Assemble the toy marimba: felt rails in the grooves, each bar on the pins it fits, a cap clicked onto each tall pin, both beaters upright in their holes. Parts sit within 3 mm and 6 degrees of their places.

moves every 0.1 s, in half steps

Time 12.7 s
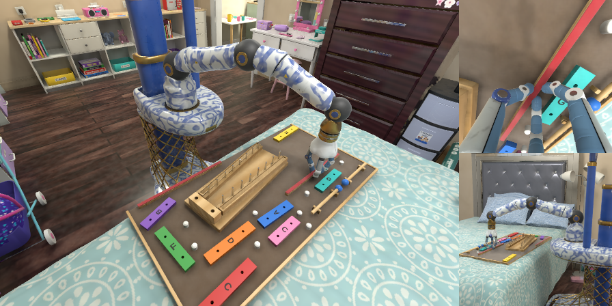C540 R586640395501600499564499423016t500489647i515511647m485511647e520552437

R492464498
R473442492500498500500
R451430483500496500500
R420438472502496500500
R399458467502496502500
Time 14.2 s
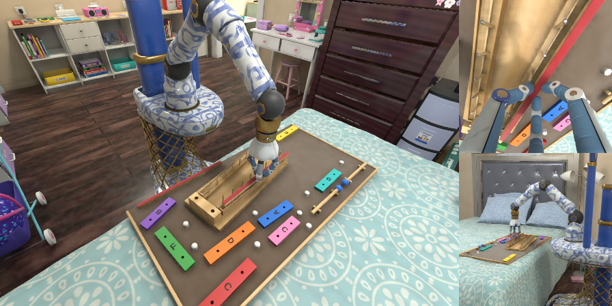C540 R531627376500600500570500429016t500488647i515510646m485511647e489519430

hold
R500500500500498500500
hold
hold
R498504502498502502500
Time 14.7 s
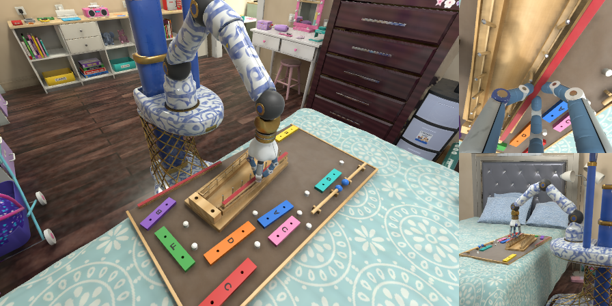C540 R530627376500600500571500430016t500488647i515510646m485510647e489519430

R493508505494502501500
R493508503
R496506501
R500508500
R500508500
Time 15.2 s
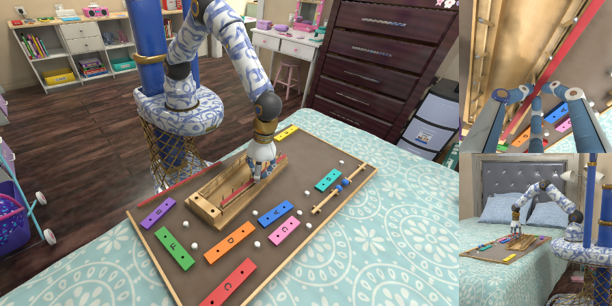C540 R529629377500600498570498429016t500488647i515510646m485510646e490518430

R500506500
R500506500
R500504500
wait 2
R500498500
R500492500
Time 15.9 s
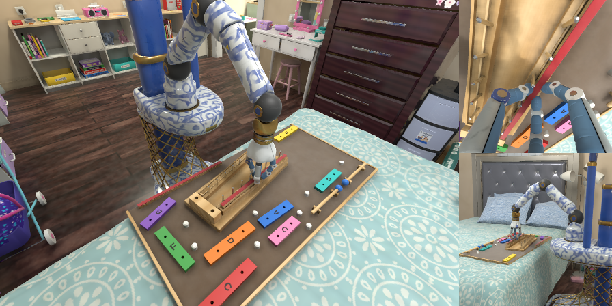C540 R529630377500600498570498429016t500488647i515510646m485510646e490519430

R500492500496500501500
R500494502
R500500502496500501500
R500504500
R500506500
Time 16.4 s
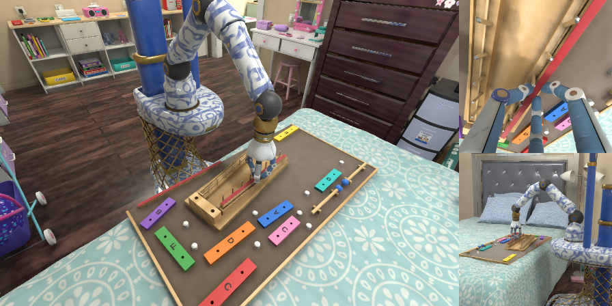C540 R529630377499600495570497429016t500488647i515510646m485510646e490518432

R500506500
R500506500
R500506500
hold
Rt500505499i501498500m500498500
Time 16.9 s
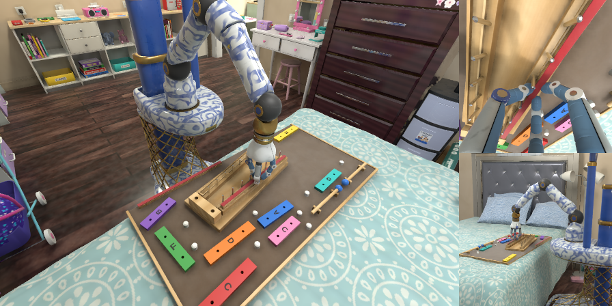C540 R529631377499600495570497429016t500488647i514510646m485510646e491518431

Rt500508498i501497501m499496500
Rt500512497i502495501m499494500
Rt500516495i502493502m500492500
R500498500t500519493i503492502m500490499
R500492500t500522488i503490501m502488497
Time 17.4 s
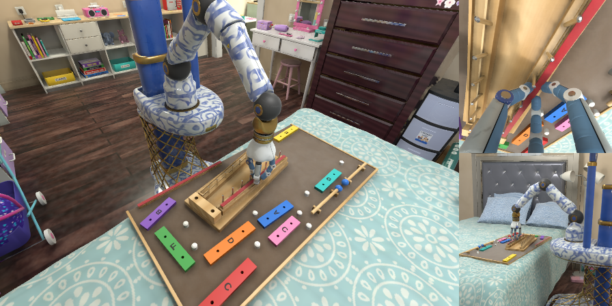C540 R529630377499600495570497429017t500488650i515511648m484511648e490518432

R500488500502502502500
R502486502501502504500
R502494502t500505495i501497497m501495497
R500502500t500504495i503496498m500492497
R498508500t500505494i505495498m500490496
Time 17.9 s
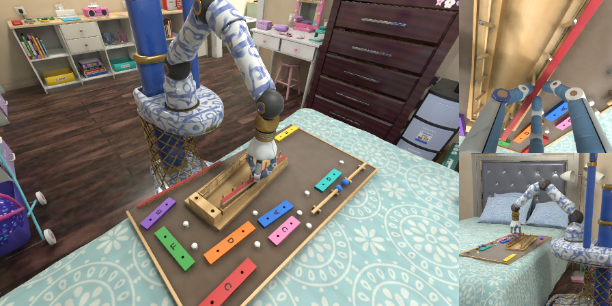C540 R529629377497600495570499428018t500488648i516511648m485511647e491518432

R500508500t500511492i503493497m500488496
R500508500t500516491i500491496m501487496
R500508500t500519492i496490496m501486497
hold
Rt500506500i496498501m501499501
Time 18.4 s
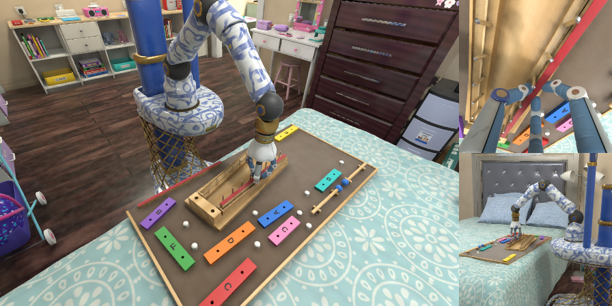C540 R529630377497600495570499429018t500488647i517510646m484510646e491519432

Rt500510499i493497501m502498501
Rt500513497i493496501m502496501
Rt500516495i493493500m503493500
R500500500t500519490i494490497m503489498
R500496500t500521487i495487495m503487496
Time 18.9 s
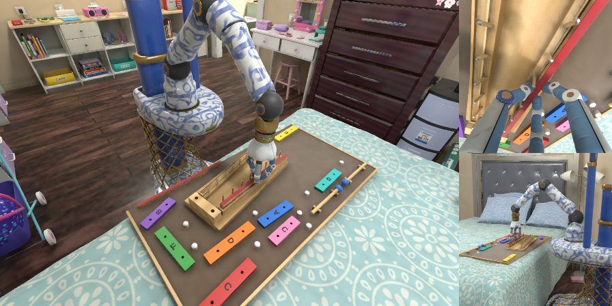C540 R529630377497600495570499428016t500490649i514512649m485512649e491518432

R500494498
R500492498498500500500
R500498500
R500502500
R500506500
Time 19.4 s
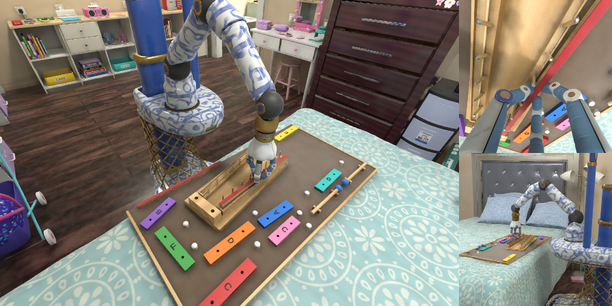C540 R529629377497600495570498429016t500490648i514512648m485512648e491518432

R500506500
R500506500
R500504500
Rt500504497i503494498m501494497
R500504500t500506495i507492498m499493497
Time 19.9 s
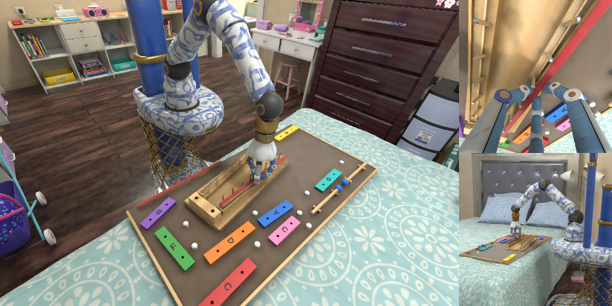C540 R530630377498600494570498429017t500489648i514512648m485512647e491518432

Rt500508493i510490497m499491496
Rt500512492i507489497m499489496
Rt500516491i504488497m500487497
R500496500500498500500t500520491i499488498m500486498
R500492500500496500500
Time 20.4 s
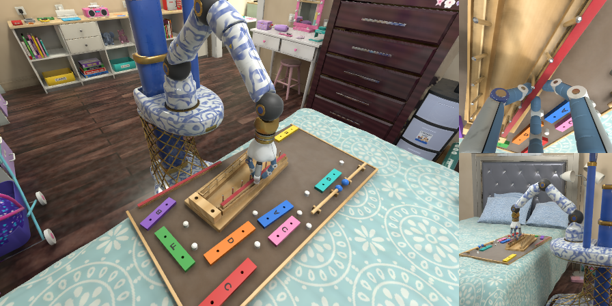C540 R530631377497600494570498429019t500487647i519509646m485509646e491518432

R498492500500496500500
R498496500502494502500t500507498i495499500m501499500
Rt500511496i492499500m502499500
R502500500500498500500t500516494i490498499m502498500
Rt500519492i490494498m503495499
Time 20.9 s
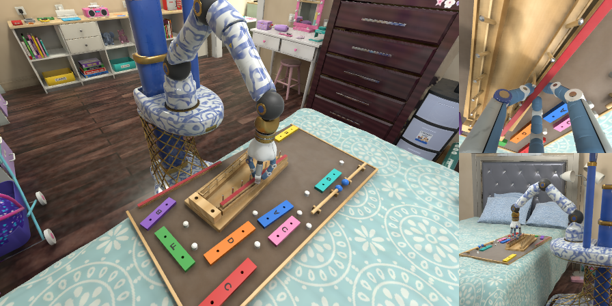C540 R529630377497600495573499431018t500489648i515514648m484512648e491518432

Rt500520491i491489496m503490498
Rt500519489i494482493m505486496
hold
hold
Rt500501498i503492498m501495498
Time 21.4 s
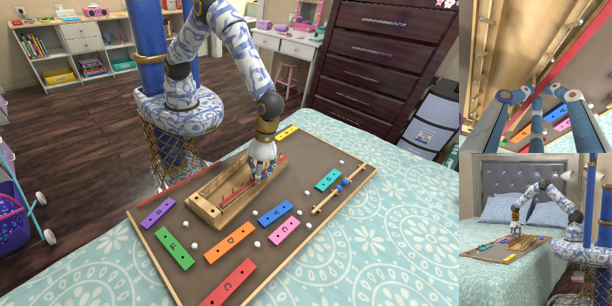C540 R529630377497600495573499431016t500491648i513514648m484512648e491518432

Rt500502497i505488497m502492496
Rt500504495i505488497m501489496
R500502500t500510493i504488496m501488495
R500504500498500502500t500516491i503488497m501489496
Rt500520491m501490498
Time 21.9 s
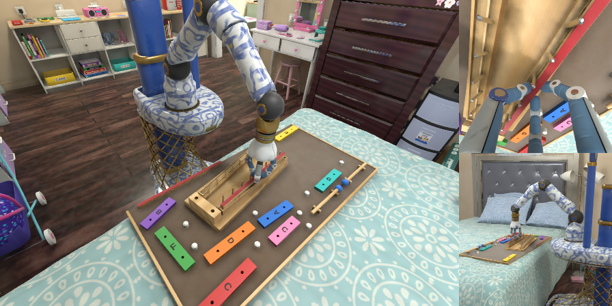C540 R530630377496600494573498431017t500486647i516509645m485508645e491518432

R500502502
hold
hold
Rt500505499i499499501m500500501
Rt500502499m500499500
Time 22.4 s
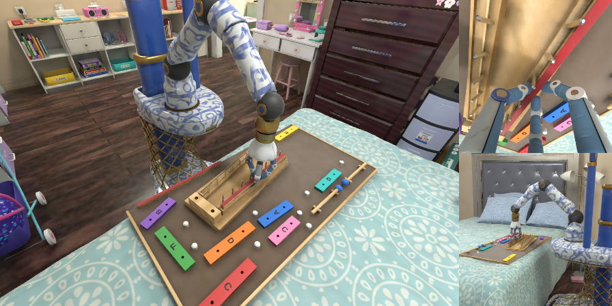C540 R530630377496600494573498431017t500487648i516510646m485509646e492518432

Rt500499500i501500500m500499500
Rt500499499i502499499m499499499
Rt500498499i503500499m498500499
Rt500498499i504500499m497501499
Rt500495499i506502500m494502500
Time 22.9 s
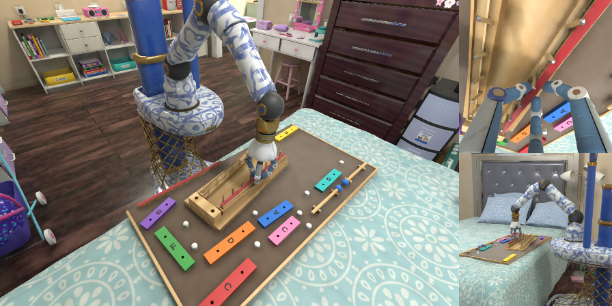C540 R529630377496600494573498431022t500483648i518511645m484510646e492518432

Rt500490500i510504501m493503501
Rt500493500i507504501m495502501
Ri504502501m499501501
Rt500500499
Ri499500500
R500500498
R501498496502502498500i499499500
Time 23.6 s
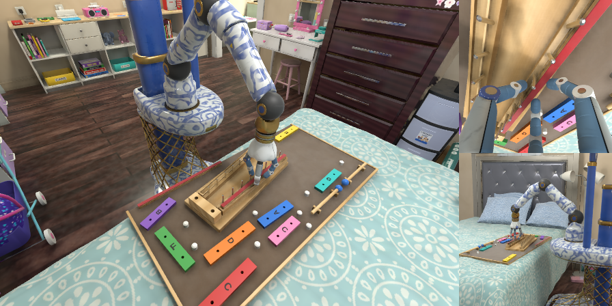C540 R529630377496600494573498431036t500476647i525515646m479513647e492519432

R501498496505504497500
R501498496505506497500i499499500
R501498496505506497500i498499500
R501498496505506495500i497498500
R501498496505506495500
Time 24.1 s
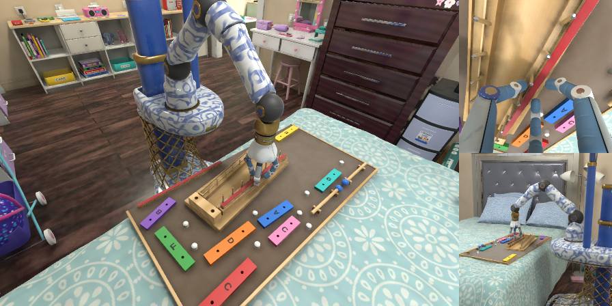C540 R530630376499600498569499428034t500476646i523513646m479513647e490519430

hold
hold
hold
R500502502500498498500
R499504504500496498500
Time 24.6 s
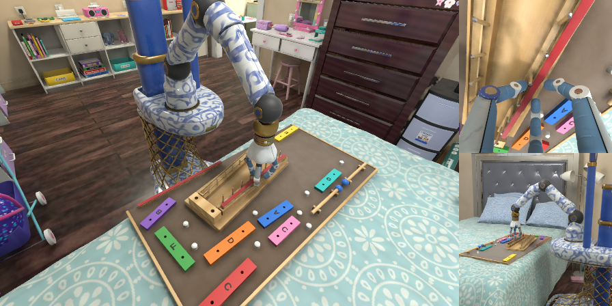C540 R530630376501600500569499427033t500476646i522512646m479513647e490520429

R499504504500494498500
hold
hold
R500500502500498500500
hold
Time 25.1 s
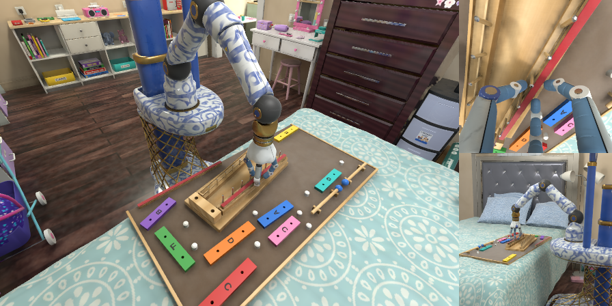C540 R530631377501600500571499429033t500476646i522512646m479513647e489519429

hold
Rt500509500i493497500m506496499
Rt500509502
Rt500510501m506496499
Rt500510499m504498500
Rt500514497i499498500m503498500
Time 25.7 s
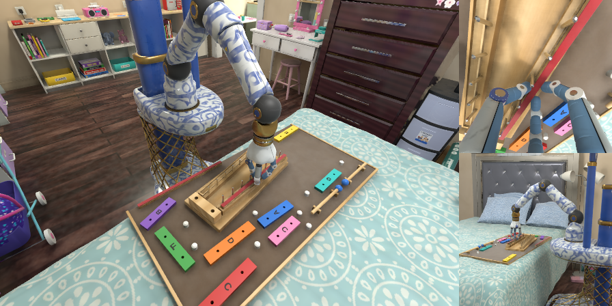C540 R530631377501600500571499430019t500485648i516510647m484510647e489519429

Rt500515496i498497500m503497500
Rt500516495i498495499m504494499
Rt500520492i497492499m504492498
Rt500522488i497489497m504489496
Rt500523485i496487496m504487495
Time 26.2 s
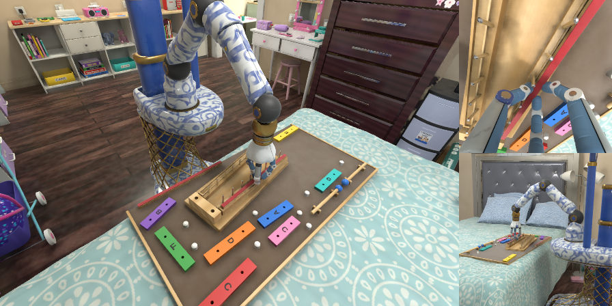C540 R530630377501600500571499430017t500489650i515511648m485511648e489519429

hold
hold
R501500496
R498500498t500505497i500496498m500496499
Rt500508495i500494497m499494498
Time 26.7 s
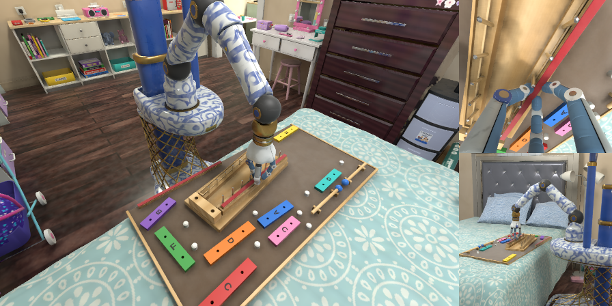C540 R530631377501600500571499430016t500489648i515511648m485511647e489519429

R500500498498500502500t500511493i500491496m499491497
Rt500515492i499489496m499489497
R500500500t500519490i498488497m500488497
Rt500521490i498487498m501487497
hold
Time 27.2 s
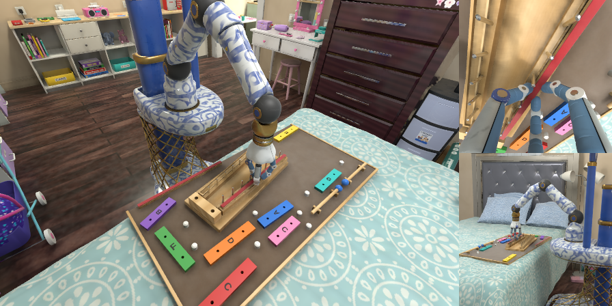C540 R529631377501600499571499430017t500488648i515510646m484510646e489519429

hold
R500500500
R502502500500500502500
hold
Rt500508497i500498500m502498500
Rt500512495i500497500m503497500
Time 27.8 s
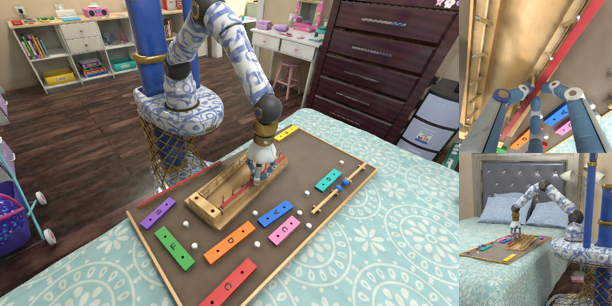C540 R530631377500600499571499430017t500487648i515510647m484510647e490520429

Rt500516492i500496500m504496500
Rt500514494i500496500
Rt500504498i500498499m501498499
Rt500498500i500499499m499500499
Rt500498500i501500499m498500499
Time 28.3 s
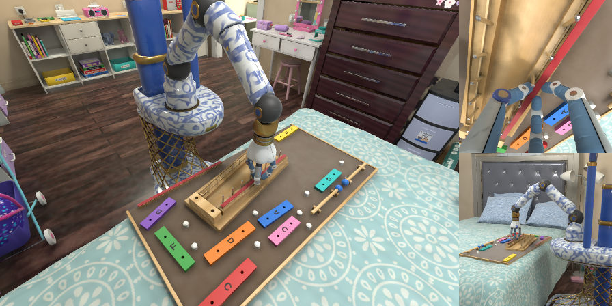C540 R530631377500600499571499429018t500486649i515511647m485511647e490519430

R500502498t500498500i502501500m497501500
Rt500498499i503501500m496502500
Rt500494499i506503500m493503500
Rt500486498i512505500m488506500
Rt500490498i513505500m488506500
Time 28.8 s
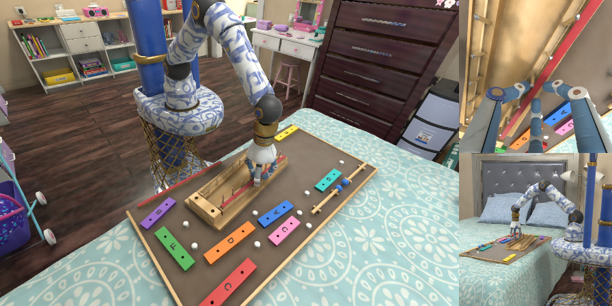C540 R530631376500600499571499430032t500478648i520513646m478514646e490520429

Rt500495499i507503500m495502500
Rt500501499i499499500m501498500
Ri495497500m505497500
Rt500501500i495497500m505497500
R500494500
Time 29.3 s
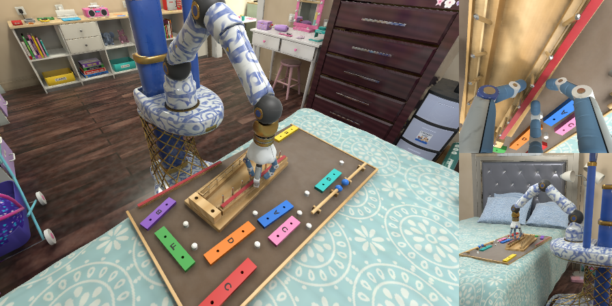C540 R530631376500600499571499430038t500474646i524514646m476514646e490520429

R500490500
R500482500
R500476500
R494468501
R481466502
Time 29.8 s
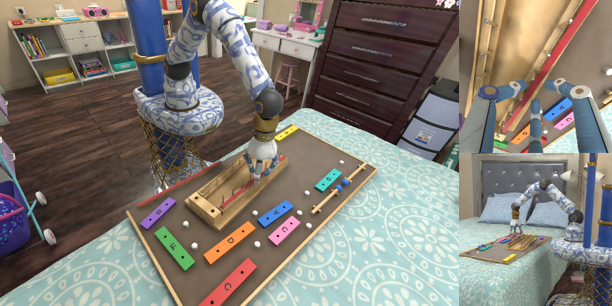C540 R530627376500600499571499430036t500474647i522513646m478513646e488517431

R450470505500502500500
R418478508500504500500
R395486513500504500500
R384494515502506500500
R380500514502506500500
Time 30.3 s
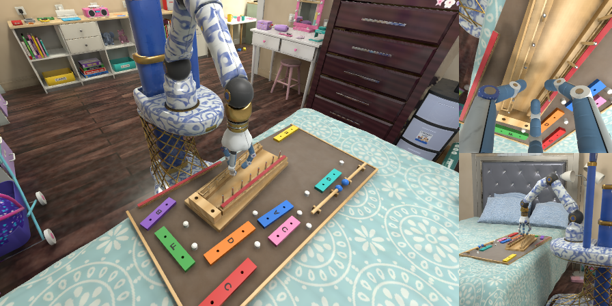C540 R508621379500600498569499427036t500474647i522513646m478513646e476508436

R380502514502506500500
R380508516504506501500
R386516515503506503500
R399534512502506502500
R420550511
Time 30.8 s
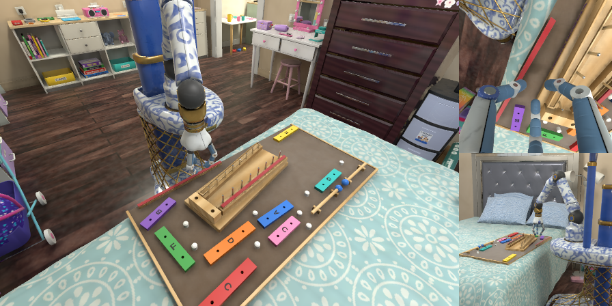C540 R477625383500600500565500424036t500474647i522513646m478513646e464503437

R452552505502502500500
R479544503
R494524501
R500508500
hold
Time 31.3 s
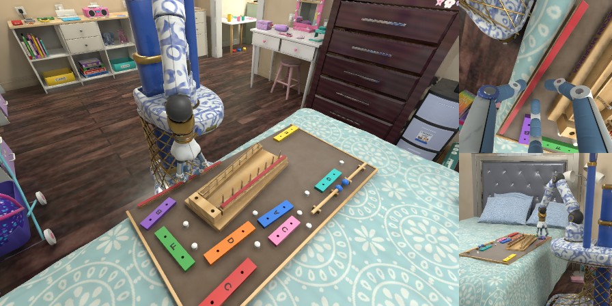C540 R471634384500600501564500423035t500474647i522513646m478513646e462506432

hold
R498510500498500500500
R496522499
R498528500498502500500
R500526500
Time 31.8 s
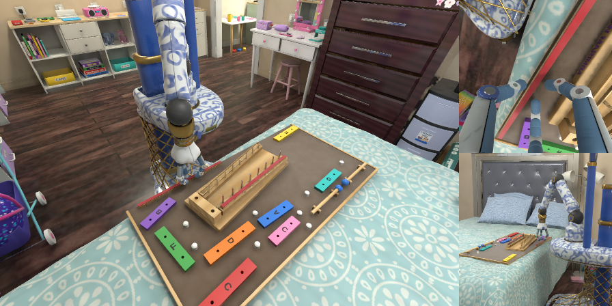C540 R470637383500600500564500423035t500474647i522513646m478513646e462508430

R500518502
hold
hold
R500498500
Rt500509500i493496500m507496500
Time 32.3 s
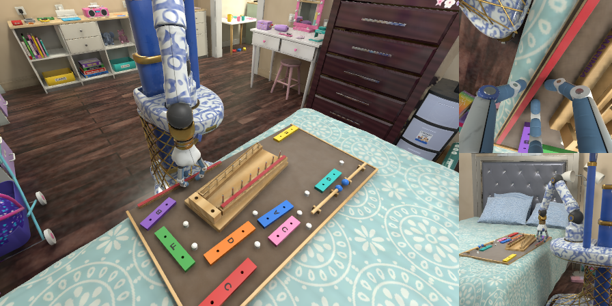C540 R470640383500600499563499423035t500474647i522513646m478513646e463509428

Rt500509502
Rt500510501
Rt500512499i497498500m503498500
Rt500511498
Rt500515496i498498500m502498500
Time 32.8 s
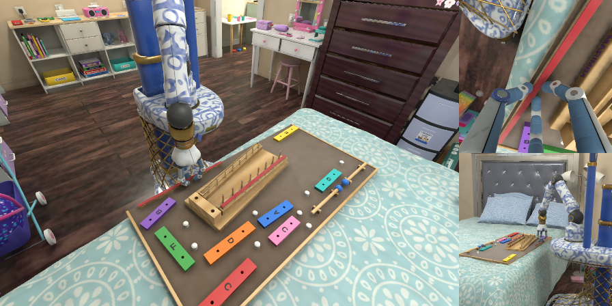C540 R470640383500600499563499423019t500486648i516511647m484511647e463509428

Rt500516495i497496500m503495499
Rt500519492i496493499m504492498
Rt500520490i495489498m505488497
Rt500521487i495485496m505485496
Rt500520487i495482494m506482494
hold
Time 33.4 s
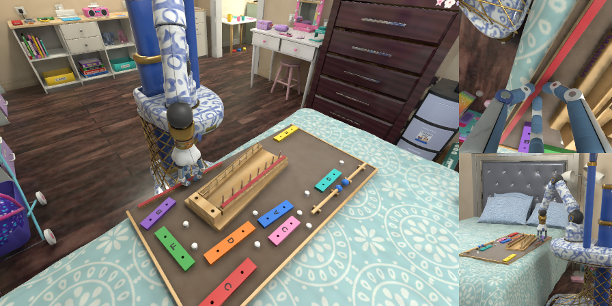C540 R470640383500600499563499423016t500490648i515512648m485512648e463509428

hold
R500484500
R506466501500498500500t500505497i500496498m500496498
R524444510500494502500t500508495i501494497m500494497
R547436517500490502500t500512493i502493497m500493497
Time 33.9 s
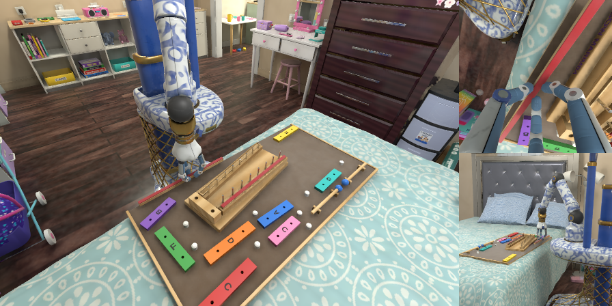C540 R472633384500600499565499424018t500487648i515511647m484511647e463506433

R574446527500488500500t500516491i501491496m501491496
R594464536502486500500t500520489i500489497m502489496
R608482541502484500500t500522489i498487498m503487497
R612494542502482500500
R602500537502484500500
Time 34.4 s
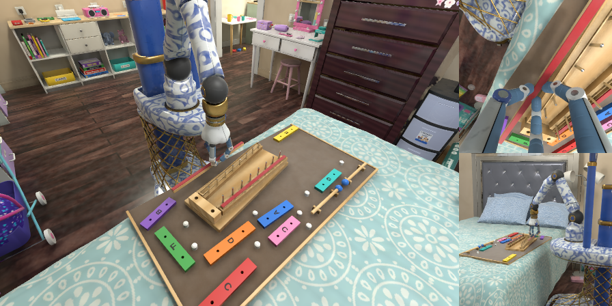C540 R497625393499600499574500433017t500489648i516511647m484511646e471502442

R587502532502488500500t500504498i498497500m501497500
R564508525t500507497i498495499m501495500
R540512515500496498500t500510495i497493499m502492500
R517510506t500514493i496490498m503489499
Rt500518491i496488497m503487497
